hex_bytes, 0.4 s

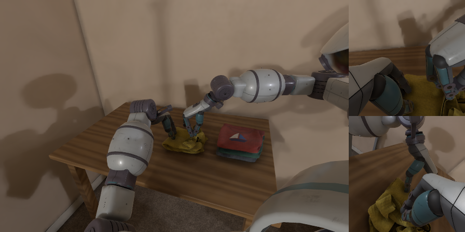R 64 486 723, -1 100 -3, -96 -1 27, 0, tips 21 52 154, 30 63 155, 6 60 154. L -36 510 753, 37 93 -1, -1 -1 -100, 18, tips 21 -39 153, 30 -77 155, 6 -77 154. Base. Camera 551, -3 48 88, 100 5 0

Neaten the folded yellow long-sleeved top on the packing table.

8087BE7E5800800800FFF800800800800800800800800800800800800800800800D7780280D7FF800800800800800800800800800
